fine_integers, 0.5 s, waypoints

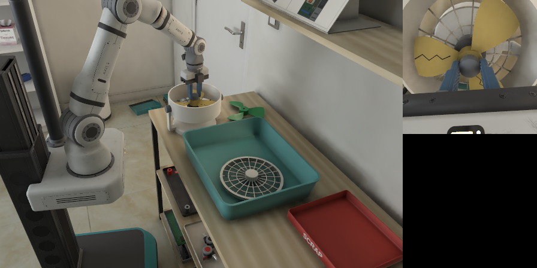R 476 303 161, 0 0 -100, 90 43 0, 32. Base. Camera 293 -967 866, 14 80 -58, 99 -16 2
47584,30281,16080,16739,26577,51,3244,0,0,0

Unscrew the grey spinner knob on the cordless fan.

47590,30283,16166,36,31399,36,101,18,1,-1
